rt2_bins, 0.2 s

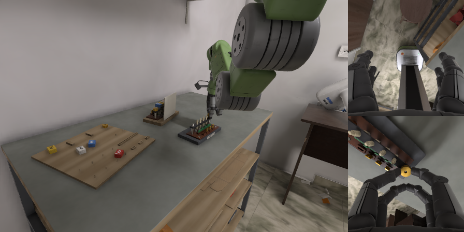R 122 -673 75, -6 -2 -100, 18 -98 1, 15, tips 18 -15 146, 18 15 146, -18 5 142, -18 -5 142. L 452 79 190, 0 0 -100, 0 -100 0, 126, tips 18 74 147, 18 -74 147, -18 -74 147, -18 74 147. Base. Camera 190 102 357, 13 -92 -37, -99 -16 6

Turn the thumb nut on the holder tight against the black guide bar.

0 128 130 128 128 129 102 255 128 125 130 128 132 131 128 131 131 128 125 131 128 128 128 128 128 128 0 128 128 128 128 128 128 128 128 128 128 128 128 128 128 128
